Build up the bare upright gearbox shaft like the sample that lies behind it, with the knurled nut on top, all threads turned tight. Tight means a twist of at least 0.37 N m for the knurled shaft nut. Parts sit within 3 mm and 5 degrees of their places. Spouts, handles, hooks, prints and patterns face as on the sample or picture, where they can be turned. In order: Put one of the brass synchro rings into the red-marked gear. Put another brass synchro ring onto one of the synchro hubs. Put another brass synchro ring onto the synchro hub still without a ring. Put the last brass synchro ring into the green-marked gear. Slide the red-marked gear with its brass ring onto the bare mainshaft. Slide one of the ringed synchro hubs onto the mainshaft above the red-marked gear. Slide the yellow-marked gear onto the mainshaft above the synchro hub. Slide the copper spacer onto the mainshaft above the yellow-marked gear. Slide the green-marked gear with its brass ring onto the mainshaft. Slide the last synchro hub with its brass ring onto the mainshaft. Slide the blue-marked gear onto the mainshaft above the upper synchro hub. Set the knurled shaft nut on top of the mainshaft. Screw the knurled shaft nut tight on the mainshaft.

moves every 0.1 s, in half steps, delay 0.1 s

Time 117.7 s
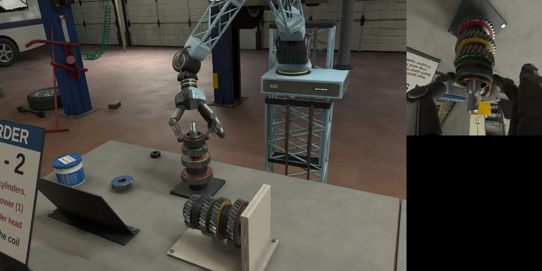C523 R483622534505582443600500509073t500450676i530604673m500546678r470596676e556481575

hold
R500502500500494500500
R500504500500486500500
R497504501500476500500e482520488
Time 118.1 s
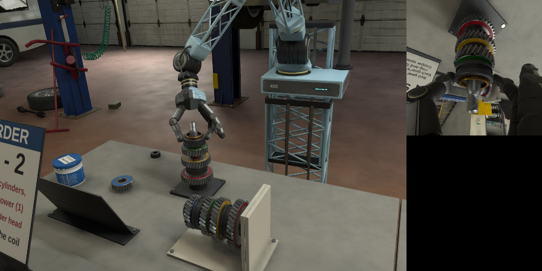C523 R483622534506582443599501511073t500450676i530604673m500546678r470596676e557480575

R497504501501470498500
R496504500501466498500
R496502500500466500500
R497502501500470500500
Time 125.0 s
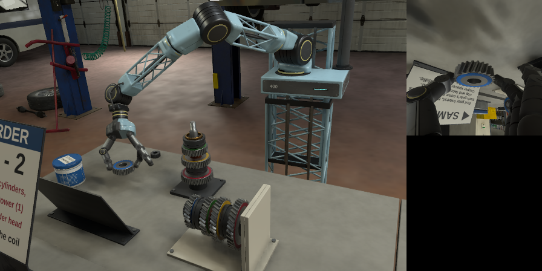C523 R413649542506582443599500512077t500448675i530600674m500549678r470600675e505529576

R574414490501488498500t500532494i500497501
R575414491501488498500
R577416492501488498500
R575416491501488498500
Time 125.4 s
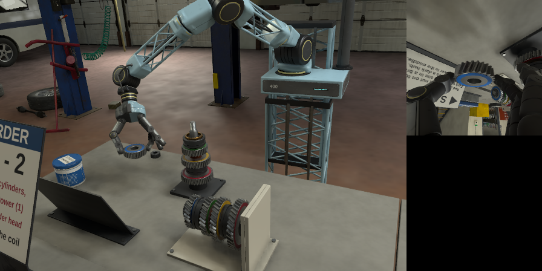C523 R428632540510582444598501519077t500448675i530595676m500549678r470606672e517512574

R575416493501486498500e564434500
R575416491500486500500
R575416491498488499500
R575416491499488497500
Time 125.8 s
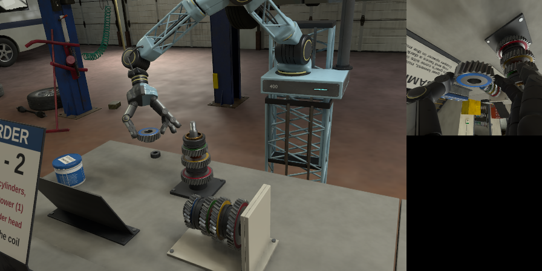C523 R443615538515582445596501527077t500448675i530595676m500549678r470606671e531497574

R577418492501488498500
R581426489501486498500
R591444488501486498500
R598466487501488498500
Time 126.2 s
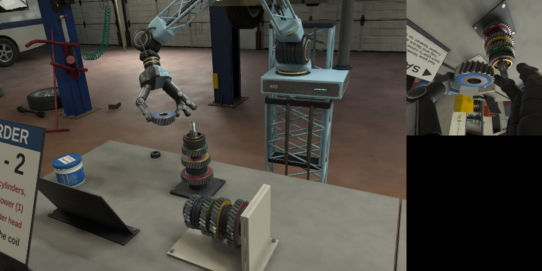C523 R459599536520582446594501535077t500448675i530595676m500549678r470606671e545484578

R591490488500492500500
R580502491500492500500
R557508495
R536504497501496498500
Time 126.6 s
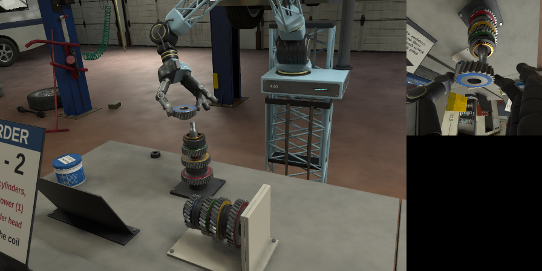C523 R478596534523582448591501541077t500448675i530595676m500549678r470606671e557475582

R517502498
hold
hold
hold
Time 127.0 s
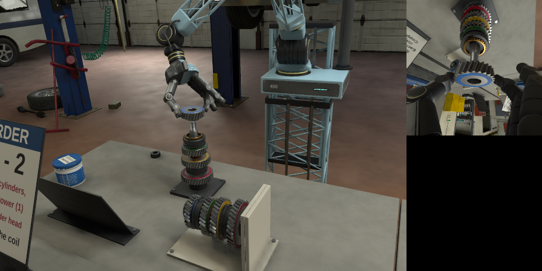C523 R483597533524582448591500542077t500448675i530595676m500549678r470606671e560474583

R497508501
R496522503
R496530503
R499530502
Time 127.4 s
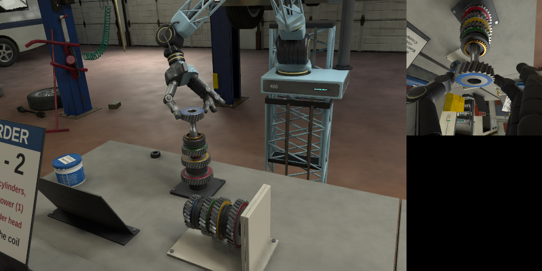C523 R482599533524582448590500543077t500448675i530595676m500549678r470606671e558475582

R502530501
R500530500
R499530502
R499530502e490518481
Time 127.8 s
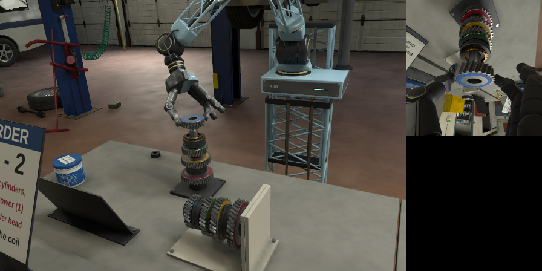C523 R482606533524582448590500543077t500448675i530595676m500549678r470606671e556478579

R502528501
R500528500
R499526502
R499518502
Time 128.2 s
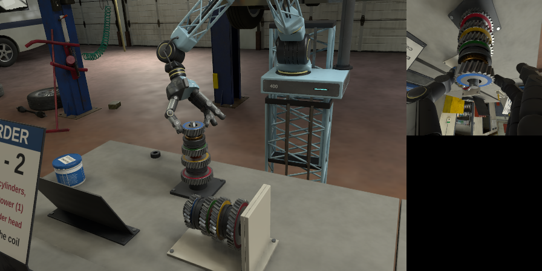C523 R482613533524582448590500543077t500449675i530595676m500549678r470606671e554481575

R500508500
hold
hold
R500500500t500516498m500474496r500501499
Rt500501500m500499500r500501500
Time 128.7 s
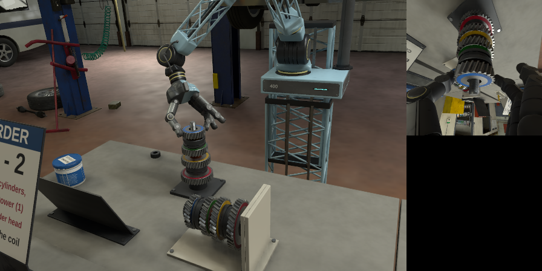C523 R482615534524582448591500543078t500449675i530595676m500549678r470606672e552483575

R500498500t500499500m500501500r500501500
hold
Rt500499500m500499500
R501498503t500499500m500499500
R494494515t500495500i500502499m500504500r500502499
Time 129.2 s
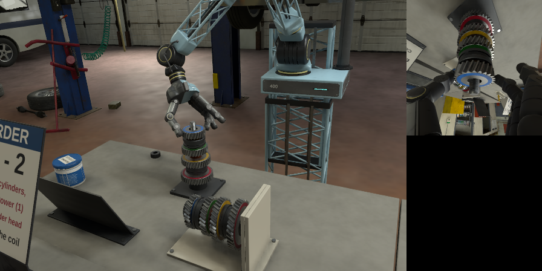C523 R482615533524582448591500543083t500446676i530595676m500552678r470606672e552483575

R486486531t500491500i500514492m500508500r500508494
R474478556t500491500i500520489m500508500r500511492
R464476576502502501500t500497500i500526483m500497500r500517486
R453494586507506504500t500504500m500490500
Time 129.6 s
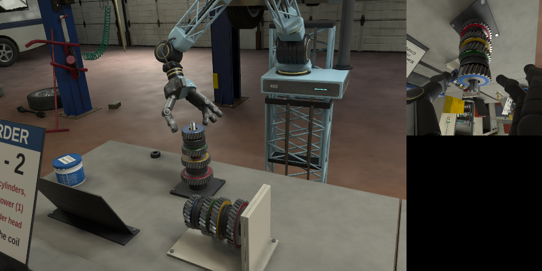C523 R478612541524582448591500542097t500438676i530611667m500559678r470614666e551481577

R448520588513512505500t500509500m500488500r500508493
R447546581518516505500t500512500m500488500
R446556575519520506500t500510500m500495500
R448562572521520507500t500508500m500495500
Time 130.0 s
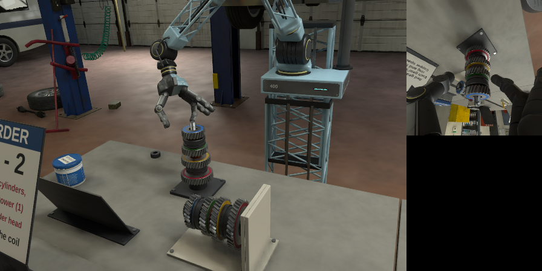C523 R468617559517587454594500534075t500447676i530624657m500545678r470625657e545483579

R448562572523520508500t500504500m500496500
R446564571524520506500t500505500
R446562571524520506500t500505500e470556463
R446562571524520506500t500505500
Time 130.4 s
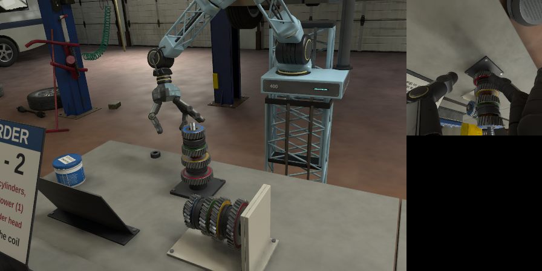C523 R456630574508594466598499521065t500453676i530624657m500541678r470625657e539491574

R448562572524520506500t500504500i500499501m500492499r500498502
R445564572523520503500t500501500i500500499m500499500r500500501
R444564574524520502500t500501500
R446564571524520502500i500501499
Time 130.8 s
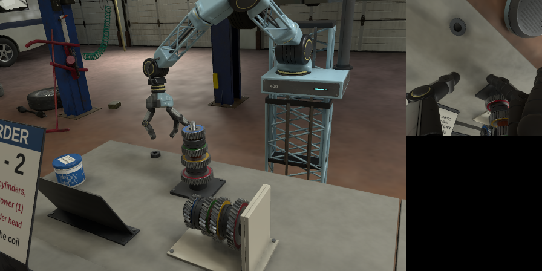C523 R445643589502598481600499507057t500457676i530623658m500538678r470625657e531504568

R448564567524520502500m500502500
R451566562520518502500r500501499
R458566552518516501500
R473556533511510501500
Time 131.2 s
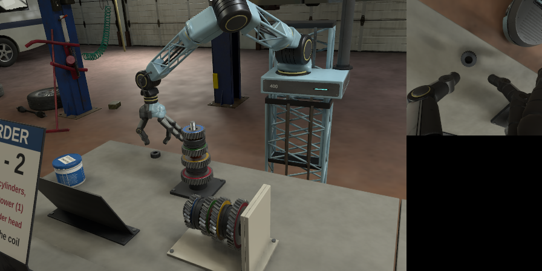C523 R434657603501600496600499494060t500457676i530625657m500540678r470623658e521521564

R490542515506504501500
R498522504
hold
hold
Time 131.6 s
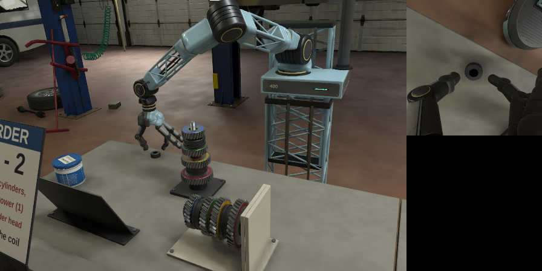C523 R432664606501600500600499490060t500457676i530625657m500540678r470623658e516530563

hold
hold
R500512500t500502500m500499500
R502526501t500503500i500499501m500496500r500501499
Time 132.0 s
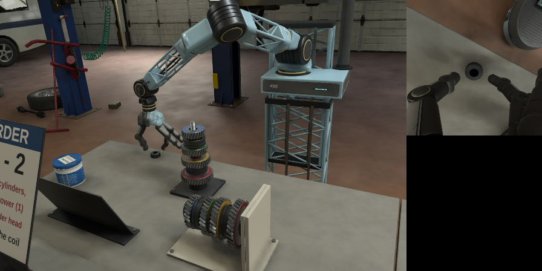C523 R432664606500600500600500490060t500457676i530625657m500540678r470623658e517530563

R502534501t500508499i500495505m500489498r500498501
R500530500t500501500i500499500m500499500r500502498
R501518498i500501499r500504496
Rr500505496
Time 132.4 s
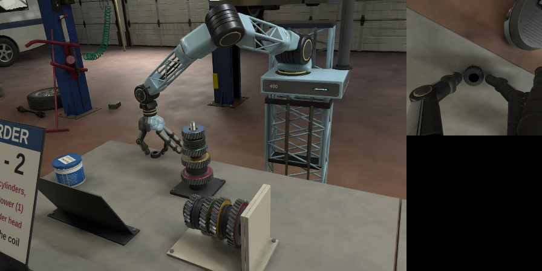C523 R432670606500600500600500490050t500461676i530622659m500535677r470620661e515533563

R500500500r500505496
hold
Rt500502500m500499500r500501499
Rt500505500m500495500
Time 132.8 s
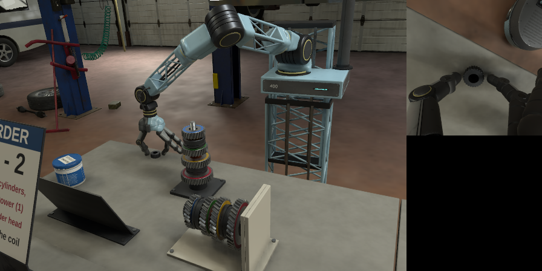C523 R432671606500600500600500490055t500460676i530625657m500538678r470624658e515534563

R500500500
R500502500t500505500m500495500
Rt500505500m500495500
Rt500501500m500496500
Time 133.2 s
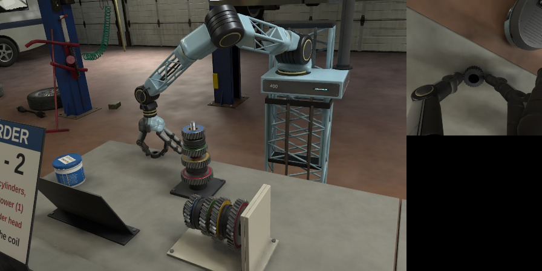C523 R432671606500600500600500490044t500465676i530625657m500532678r470623659e515534563

Rm500499500
Rt500504499i500498502m500494498r500500499
Rt500509498i500493506m500488497r500497503
R500498500t500511497i500493506m500484495r500493506
R500492500i500492506m500485496r500492506
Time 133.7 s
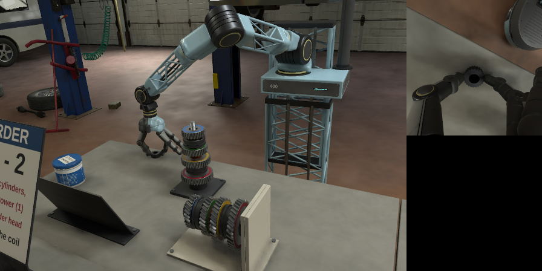C523 R432671606500600500600500490040t500467676i530621661m500530678r470620662e515534563

R500480500t500511498i500492506m500484496r500492506
R501464498i500492506r500494505
R506440494500498500500i500492505r500493504
R513420484500492500500t500510497i500492505r500496503
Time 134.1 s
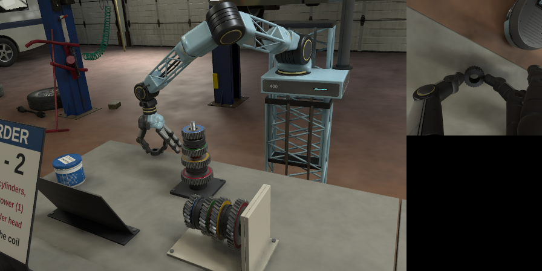C523 R432666606500600500600500490040t500467676i530611668m500530678r470611668e516532563

R525408466500484500500i500492505
R536406447500476500500i500492505
R545412433500468500500
R551420427501464498500
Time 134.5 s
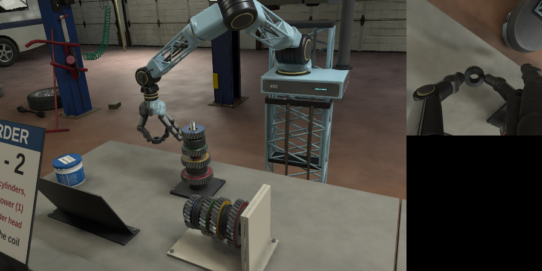C523 R437648598499600500600501503040t500468676i530601674m500530678r470607671e526519561

R554424425501464498500
R553426424501464498500
R554426422500464500500
R553426424500464500500
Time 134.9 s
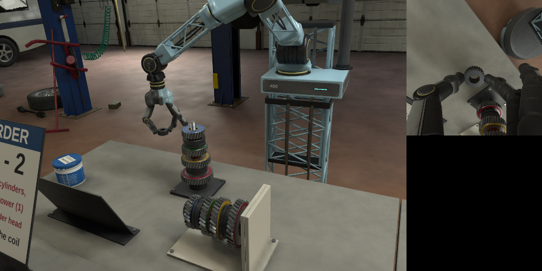C523 R448632583500600500596500529040t500468676i530599675m500530678r470608671e543506559

R551424423501464498500
R553424424501464498500
R554426422501464498500
R553426424500462500500
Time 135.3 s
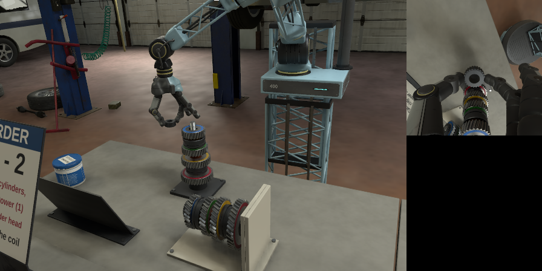C523 R459617567500600500585500553040t500468676i530599675m500530678r470608671e559495559

R553426424500462500500
R553426424499464497500
R555436419499462497500
R557450415501462498500
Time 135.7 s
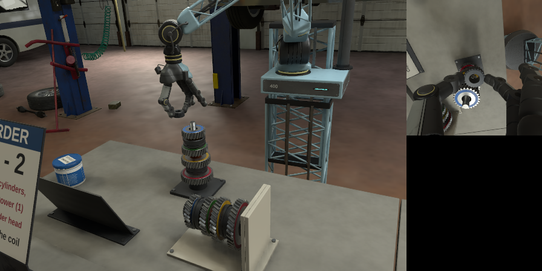C523 R470602551500600500568500573040t500468676i530599675m500530678r470608671e573485563

R555474419500462500500
R551494427500468500500
R536504447498476499500
R522506464498484499500
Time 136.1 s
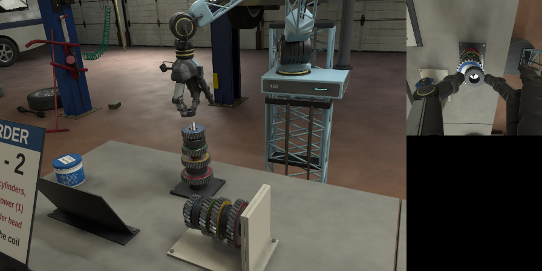C523 R481598536500600500548500588040t500468676i530599675m500530678r470608671e582482565

R511504483
R505502496500498500500
hold
hold
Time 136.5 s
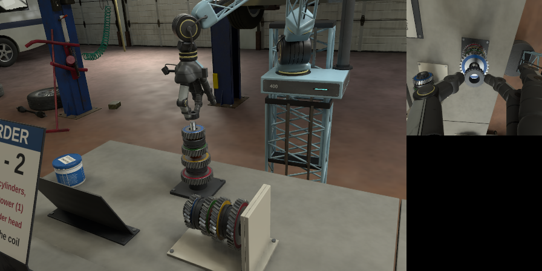C523 R483598532500600500543500590040t500468676i530599675m500530678r470608671e584482564

hold
R498504499
R497508501
R497512501
R499510502
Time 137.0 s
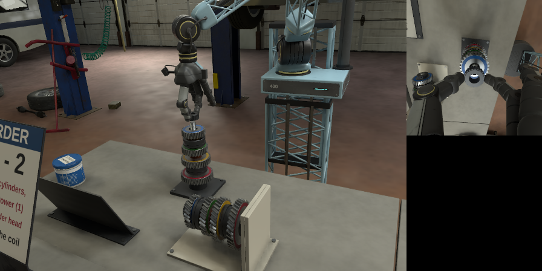C523 R483600532500600500543500590040t500468676i530599675m500530678r470608671e583482564

R499510502
R500510500
R500510500
R500510500
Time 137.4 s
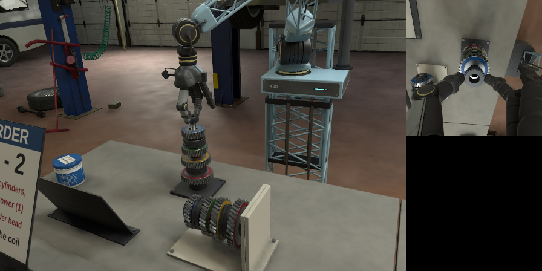C523 R483602532500600500543500590040t500468676i530599675m500530678r470608671e583483563

R500510500
R500512500
R500512500
R500510500
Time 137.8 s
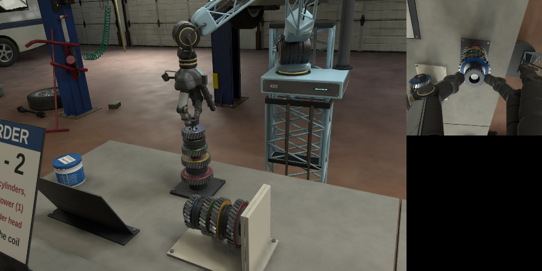C523 R483605532500600500543500590040t500468676i530599675m500530678r470608671e582484562

R500510500
R500510500
R500510500
R500510500
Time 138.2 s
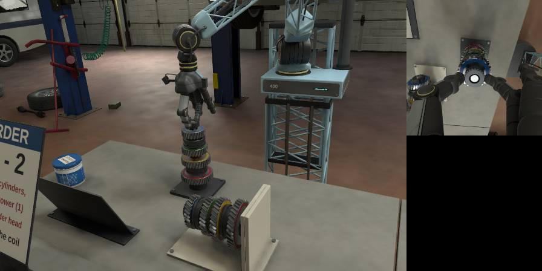C523 R483607532500600500544500590040t500468676i530599675m500531678r470608671e582485561

R500510500
R500498500
hold
hold
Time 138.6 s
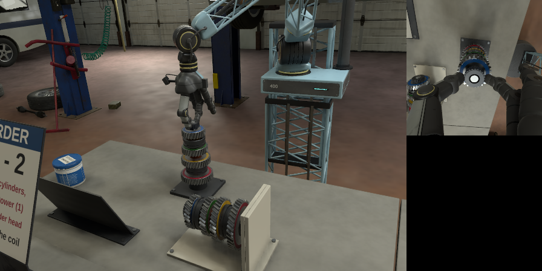C523 R483607532500600500544500590040t500468675i530599675m500531678r470608671e582485561

hold
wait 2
R500500500500526500500t500511497m500481494
R500500500500554500500t500512497m500479493
R500500500499580502500
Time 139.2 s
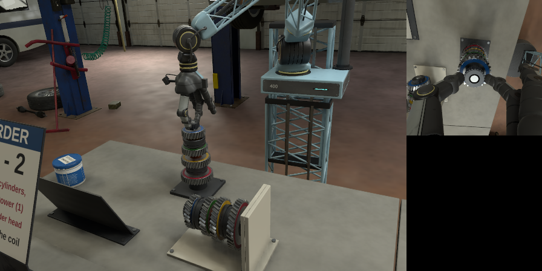C523 R483607532500600500549500587039t500468675i530599675m500530678r470608671e582486560

R500498500497592501500m500479493
R500498500497598501500
R498498499500598500500
R500498500500596500500
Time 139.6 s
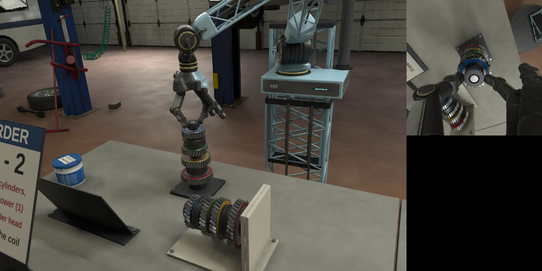C523 R483607532500600500590500543039t500467676i530599675m500530678r470608671e587492554

R500498500500596500500
R500498500500594500500
R500498500500594500500
R500498500499594502500
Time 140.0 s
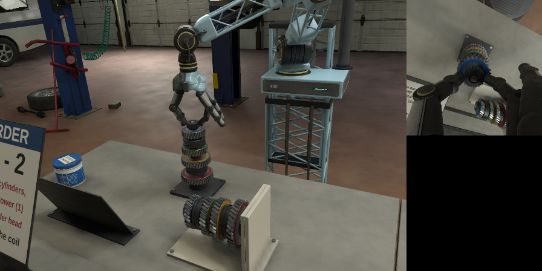C523 R483607532500600500597500476039t500467676i530599675m500530678r470608671e591501547

R500498500499594502500
R503498499500594500500
R501498498498594499500
R502498501498592499500
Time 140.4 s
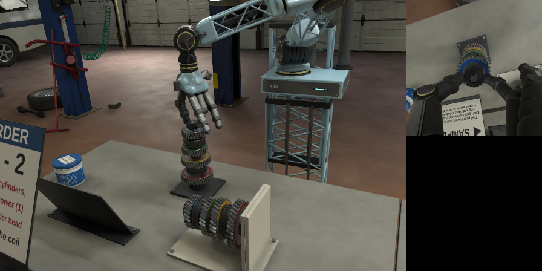C523 R483607532500600500561500421039t500467676i530599675m500529677r470608671e594510541

R502498501500590500500
R503498499500590500500
R503498499500590500500
R503498499498590499500
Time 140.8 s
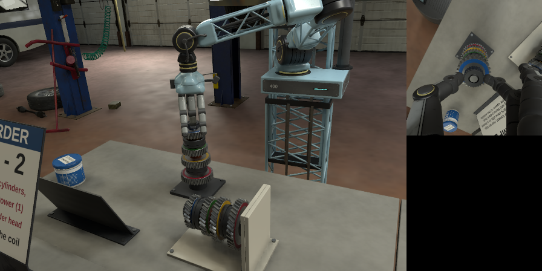C523 R482607532500600500501500400039t500467676i530599675m500529677r470608671e596518537

R503498499498590499500
R503498499499590502500
R504498497500590500500
R504498497498590499500
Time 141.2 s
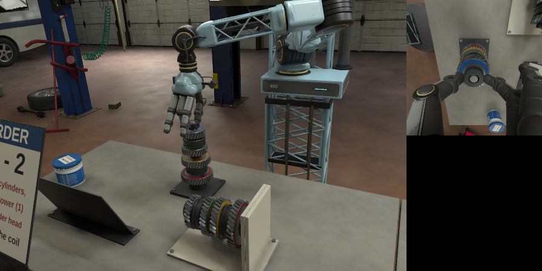C523 R482608533500600500441500419039t500467676i530599675m500529677r470608671e597526534

R504498497498588499500
R504496497499580502500
R504498497500564500500t500509498m500487497
R504500497500536500500t500502499m500497499
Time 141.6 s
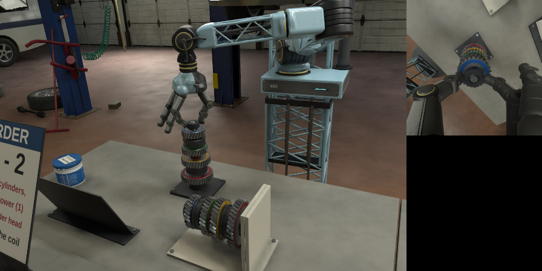C523 R482608533500600500405500468039t500467676i530599675m500530678r470608671e598532531

Rt500499500m500499500
Rt500498500m500500499
R502502496498490499500
R501502498498468499500t500498500m500499499e501492503
